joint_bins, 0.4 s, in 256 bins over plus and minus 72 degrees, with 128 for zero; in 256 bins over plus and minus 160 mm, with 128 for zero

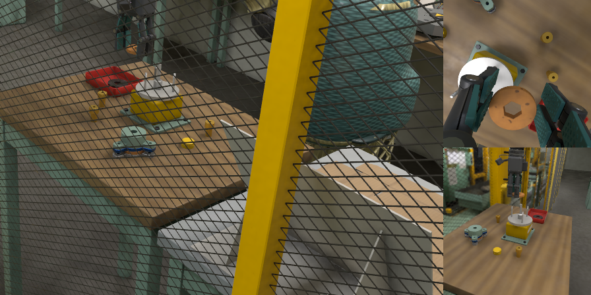R joints 151 27 32 99 -39 -70 27, 726 -197 193, 1 0 -100, 13 -99 0, 56. Torso joints 432. Camera 1785 897 726, -71 -53 -46, -64 76 12

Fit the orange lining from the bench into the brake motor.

129 122 127 137 130 138 142 104 128
